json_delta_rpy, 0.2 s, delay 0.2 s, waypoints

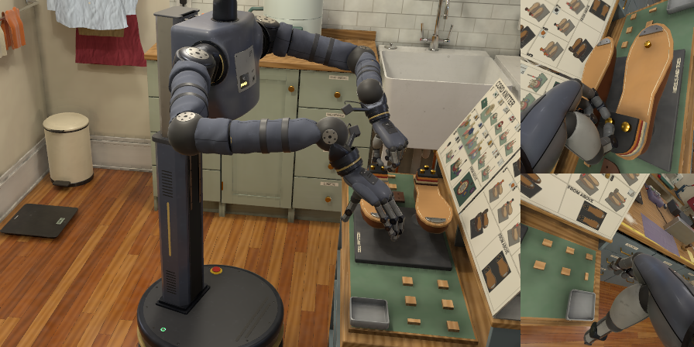R 634 -438 228, 0 0 -100, 100 -5 0, 96, tips 15 -12 123, 21 106 124, 4 106 125, -13 107 122, -28 104 102. L 569 -29 168, 0 1 -100, -86 51 1, 1, tips 18 -33 108, 19 -55 110, 7 -44 67, -10 -40 59, -21 -40 54. Base. Camera 877 -1618 923, -36 82 -44, 91 41 3

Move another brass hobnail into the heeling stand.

{"right": {"position": {"x": -1.4, "y": -0.3, "z": 1.1}, "rotation": {"roll": 0.0, "pitch": -0.1, "yaw": 0.0}}, "left": {"position": {"x": 0.6, "y": 0.3, "z": 17.1}, "rotation": {"roll": -0.2, "pitch": -0.3, "yaw": 0.0}, "grip": 0.00, "thumb": {"thumb_x": 2.1, "thumb_y": -21.4, "thumb_z": -14.3}, "index": {"index_x": 6.0, "index_y": 23.2, "index_z": -19.8}, "middle": {"middle_x": 0.0, "middle_y": 0.0, "middle_z": -3.7}, "ring": {"ring_x": 0.0, "ring_y": -1.2, "ring_z": -2.4}, "little": {"little_x": -0.1, "little_y": -1.2, "little_z": -2.4}}, "base": {"forward": 0.2, "left": 0.0, "turn_left": -0.1}}
